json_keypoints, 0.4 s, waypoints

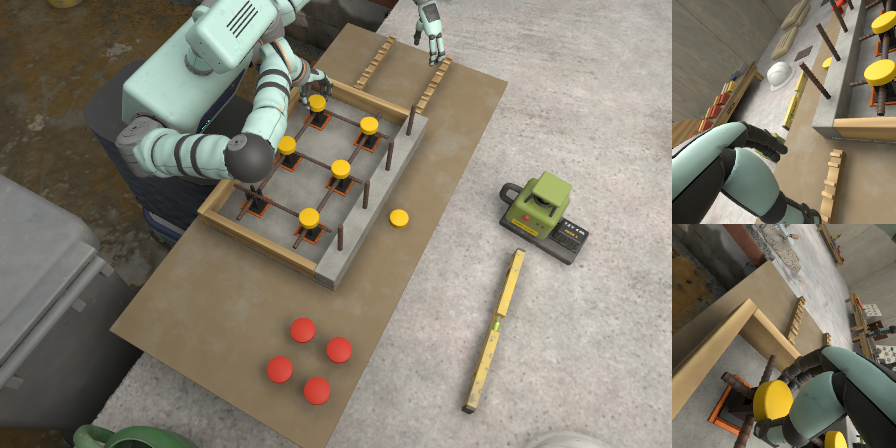R 391 136 283, 18 -11 -98, 27 96 -6, 39, tips 13 12 104, 18 64 105, 3 64 105. L 587 346 363, 0 0 -100, -82 57 0, 66, tips 13 0 105, 18 -79 105, 3 -79 105. Base. Camera 843 -592 1217, -22 41 -88, 88 48 0
{"right": {"points": [369.6, 149.2, 400.5, 382.9, 107.3, 285.0, 398.7, 164.4, 281.3], "thumb": [13.2, 11.8, 104.4], "index": [17.6, 63.6, 105.3], "middle": [3.3, 63.8, 105.2]}, "left": {"points": [586.9, 346.0, 482.6, 551.7, 370.4, 362.5, 622.0, 321.1, 362.7], "thumb": [12.8, -0.3, 104.7], "index": [17.5, -78.7, 105.5], "middle": [3.3, -78.8, 105.4]}, "base": [0.0, 0.0, 0.000]}

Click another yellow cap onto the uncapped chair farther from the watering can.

{"right": {"points": [370.0, 142.9, 397.6, 385.2, 115.3, 279.7, 397.1, 158.2, 279.6], "thumb": [12.2, 26.8, 102.4], "index": [16.6, 54.7, 103.5], "middle": [4.1, 59.8, 104.8]}, "left": {"points": [586.7, 346.0, 482.8, 551.5, 370.6, 362.8, 621.8, 321.3, 362.8], "thumb": [12.9, -0.2, 104.7], "index": [17.9, -79.5, 105.6], "middle": [3.3, -79.2, 105.4]}}
